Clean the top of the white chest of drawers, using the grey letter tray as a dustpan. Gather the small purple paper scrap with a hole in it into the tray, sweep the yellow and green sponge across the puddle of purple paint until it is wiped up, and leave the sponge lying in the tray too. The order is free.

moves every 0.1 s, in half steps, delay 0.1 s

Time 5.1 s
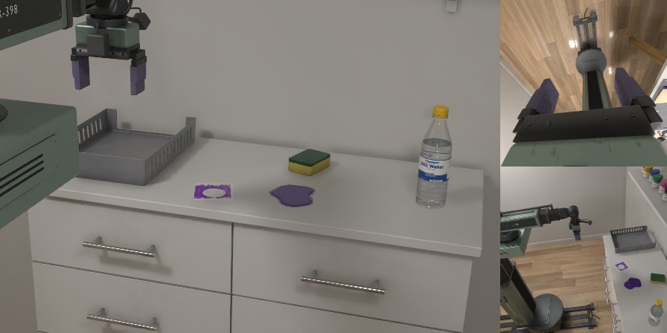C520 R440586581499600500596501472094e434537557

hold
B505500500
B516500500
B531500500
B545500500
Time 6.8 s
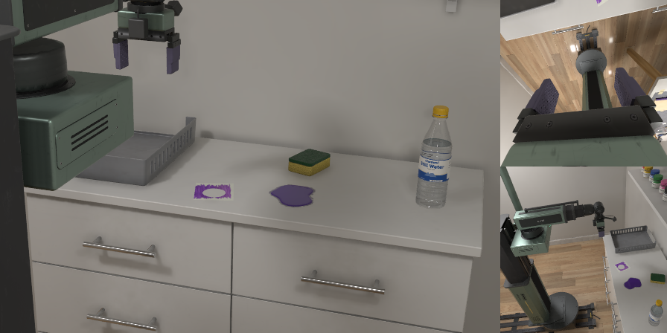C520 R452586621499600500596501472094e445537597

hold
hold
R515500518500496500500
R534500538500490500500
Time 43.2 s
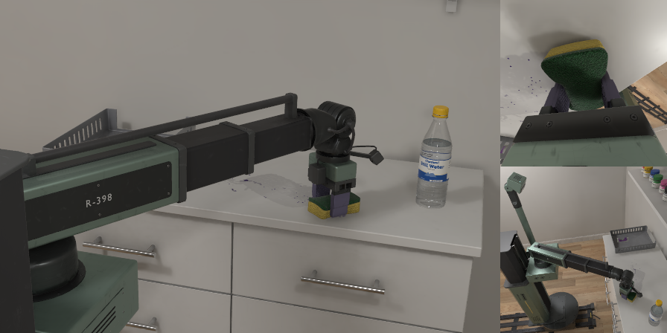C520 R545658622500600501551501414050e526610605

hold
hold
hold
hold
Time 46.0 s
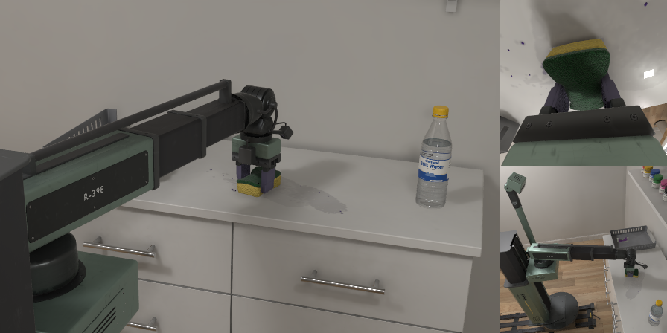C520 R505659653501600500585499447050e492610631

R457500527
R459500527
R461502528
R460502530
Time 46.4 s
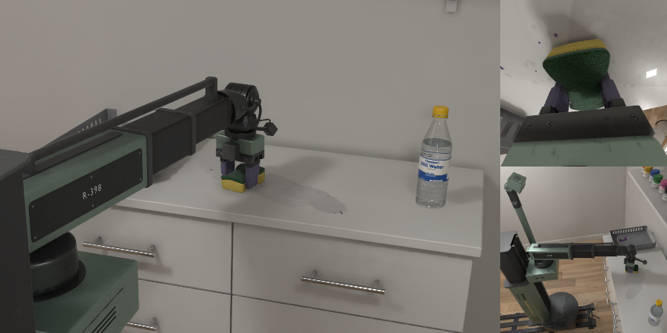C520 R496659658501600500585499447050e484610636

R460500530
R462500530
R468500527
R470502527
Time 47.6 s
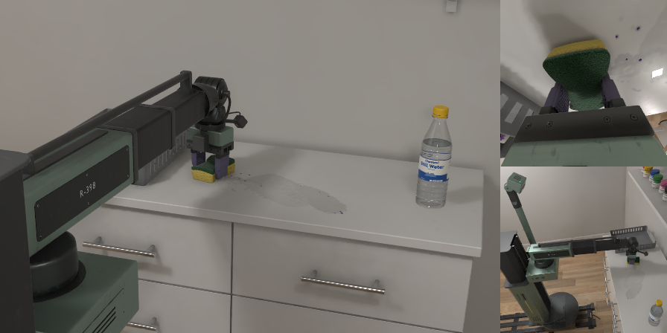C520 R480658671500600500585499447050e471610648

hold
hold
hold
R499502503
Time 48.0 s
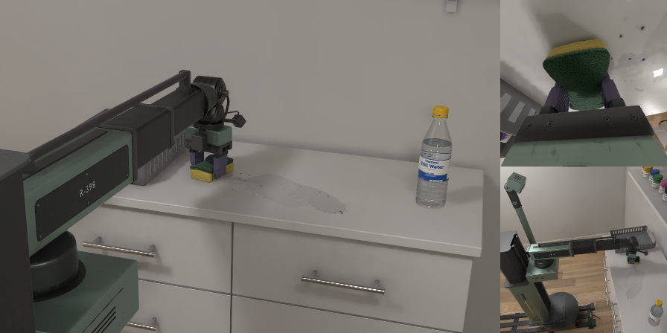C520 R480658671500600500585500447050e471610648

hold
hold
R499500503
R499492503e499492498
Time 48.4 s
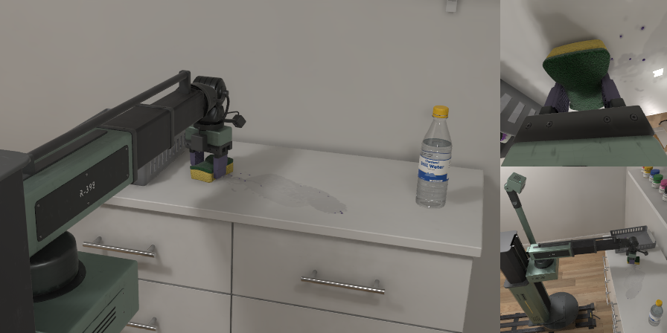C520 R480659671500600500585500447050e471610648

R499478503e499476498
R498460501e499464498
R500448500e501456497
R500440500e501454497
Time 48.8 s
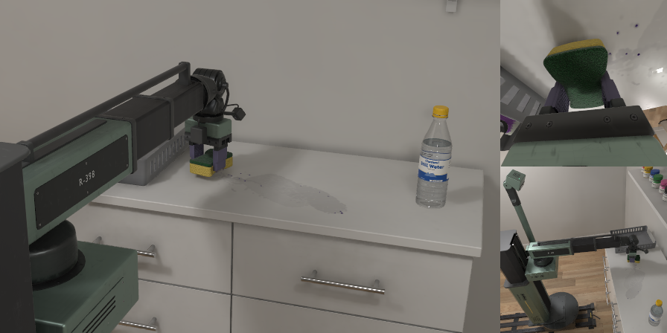C520 R480653672500600500585500447050e471605648

R500444500e501456497
R500444500e501456497
R500446500e501456497
R500454500e501456497
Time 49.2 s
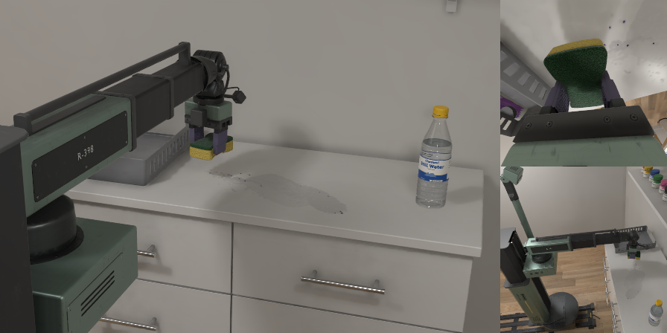C520 R480641672500600500585500447050e471593648

R500470500e501470497
hold
hold
hold
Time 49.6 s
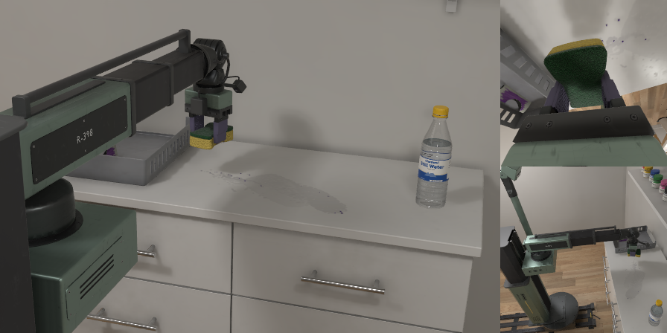C520 R480638672500600500585500447050e471589648

hold
R482500515
R460500535
R438500552
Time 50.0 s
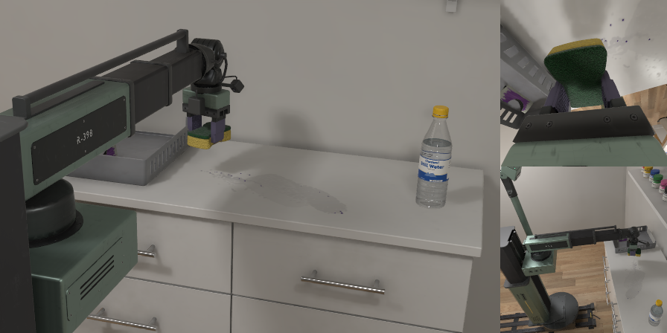C520 R477638674500600500585500447050e470589649

R426500563
R421500567
R420500570503498501500
R420500570
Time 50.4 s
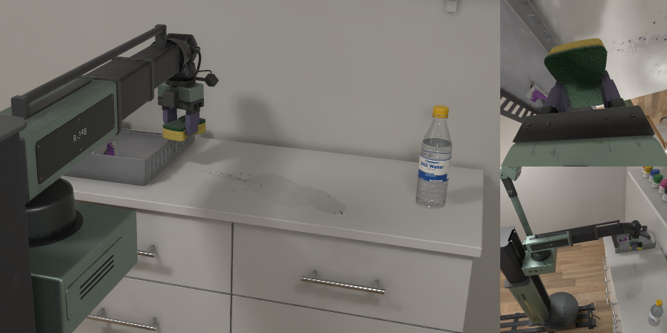C520 R459638690500600500585500448050e453589665

R419500568500500500500
R421500567
R421500567
R419500568
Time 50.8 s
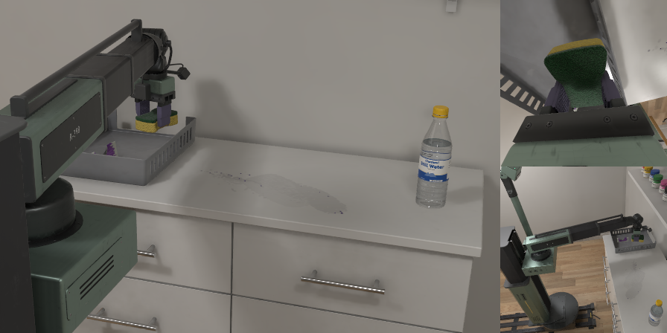C520 R441638705500600500585500447050e438589680

R423500566
R437500554
R453500540
R474500521
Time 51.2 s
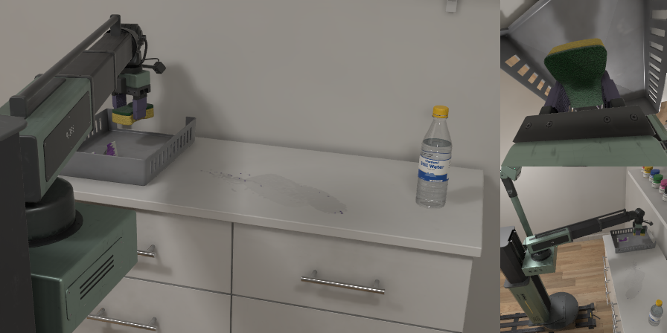C520 R427638717500600500585500447050e426589692

R492500507
hold
hold
hold
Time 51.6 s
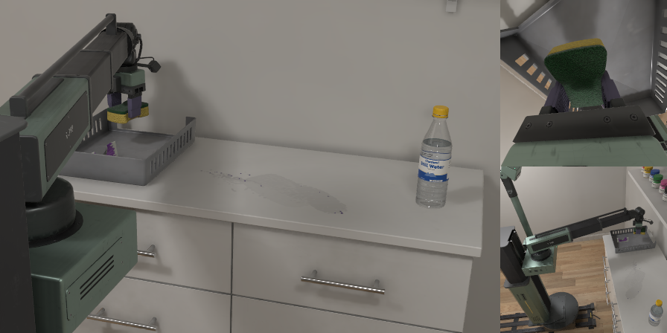C520 R426638718500600500585500447050e425589693

hold
R500504500
R500518500e502518499
R500534500e502534499
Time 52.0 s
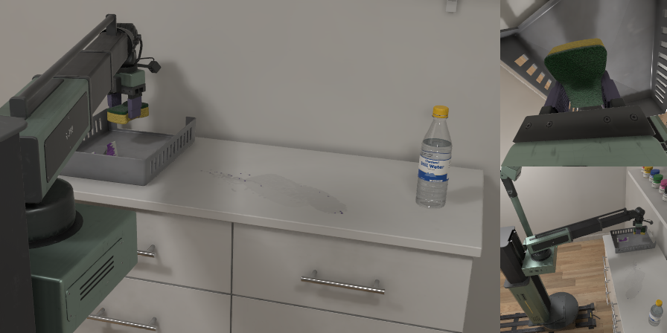C520 R426639718500600500585500448050e425591693

R500548500e502542499
R500554500e502544499
R500556500e502544499
R500556500e502544499
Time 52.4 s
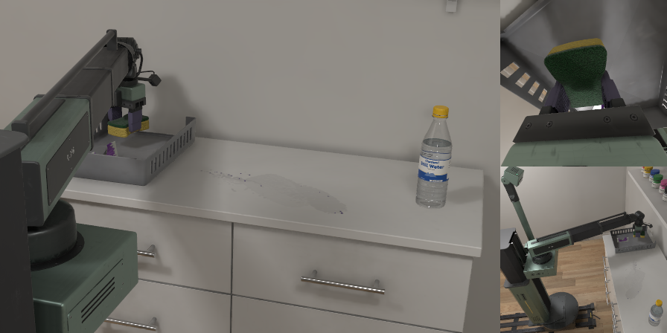C520 R426648718500600500585500448050e425598693

R500548500e502542499
R500534500e502534499
hold
hold
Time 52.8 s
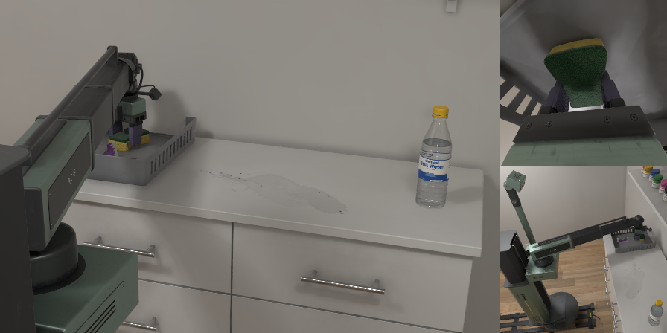C520 R426656718500600500585500448050e425607693

hold
hold
R500500500500500500532
hold
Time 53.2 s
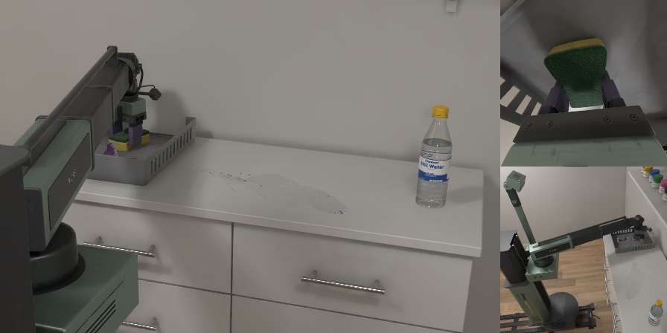C520 R426656718500600500585500448050e425607693

hold
hold
hold
hold
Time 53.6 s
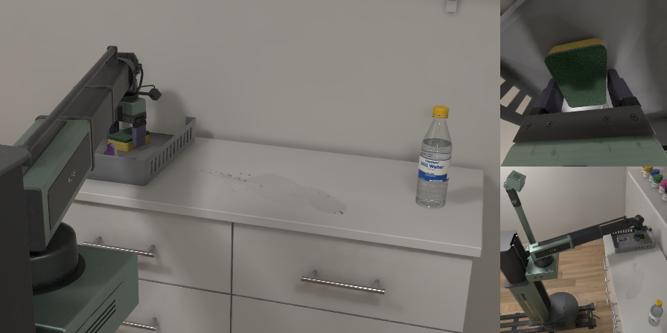C520 R426656718500600500585500447082e425607693

hold
hold
R500496500
R500488500e502488499
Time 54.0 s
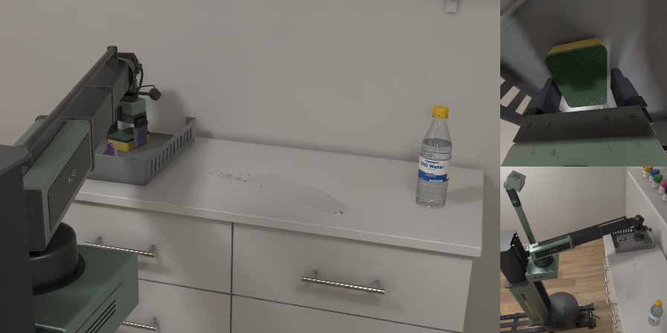C520 R426656718500600500585500448082e425607693

R500474500e502474499
R500462500e502462499
R500450500e499458498
R500442500e499456498
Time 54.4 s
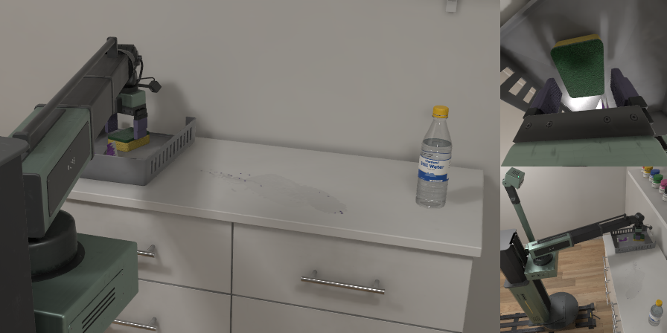C520 R426648718500600500585500447082e425599693

R500442500e501456497
R500444500e501456497
R500444500e501456497
R500444500e501456497
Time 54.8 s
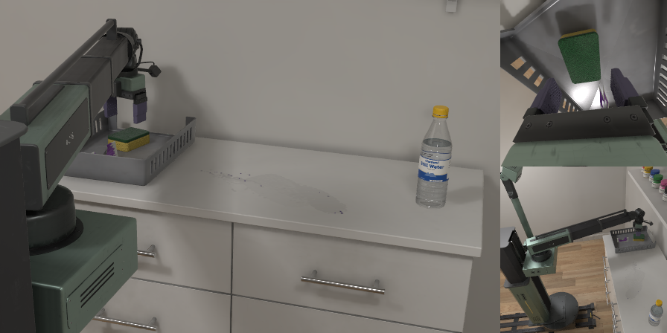C520 R426638718500600500585500448082e425589693

R500444500e501456497
R500444500e501456497
R500444500e501456497
R500448500e501456497
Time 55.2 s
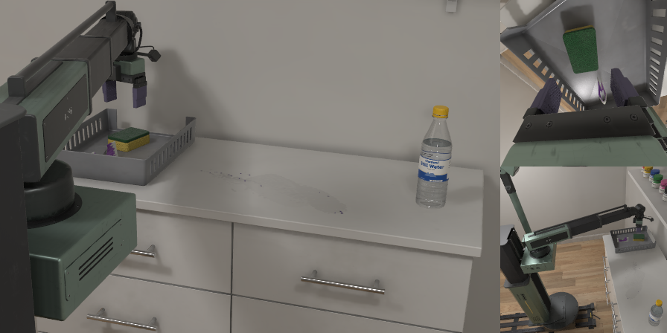C520 R426629718500600500585500448082e425582693

R500458500e501458497
R500474500e501474497
hold
hold
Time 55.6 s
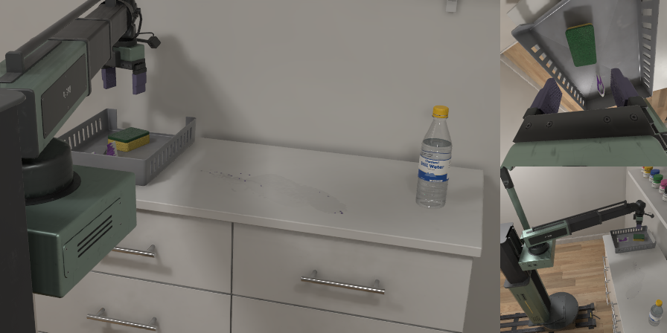C520 R426622718500600500585500448082e425573693

hold
hold
hold
hold
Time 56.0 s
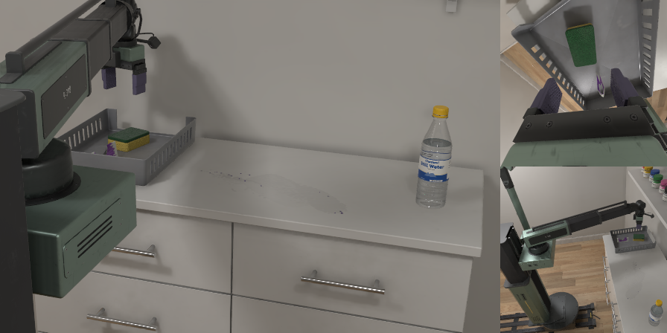C520 R426622718500600500585500448082e425574693

hold
hold
hold
hold
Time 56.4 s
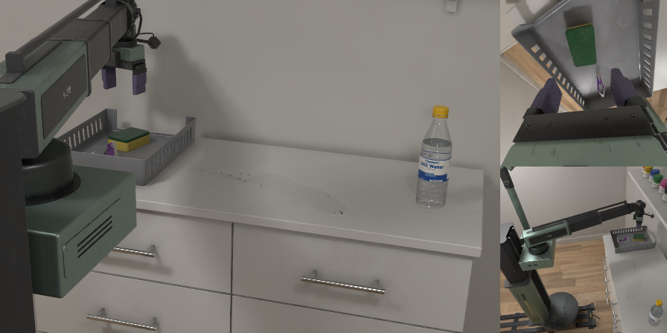C520 R426622718500600500585500448082e425574693

hold
hold
hold
hold
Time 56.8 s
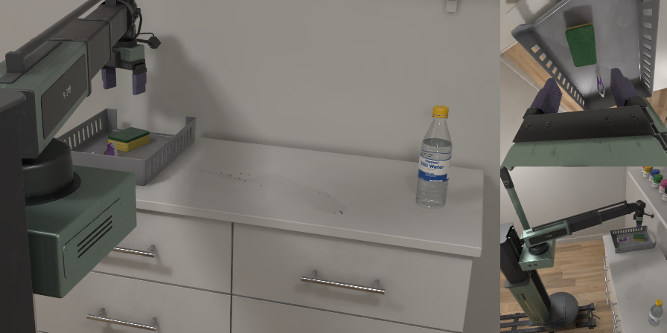C520 R426622718500600500585500448082e425574693

done
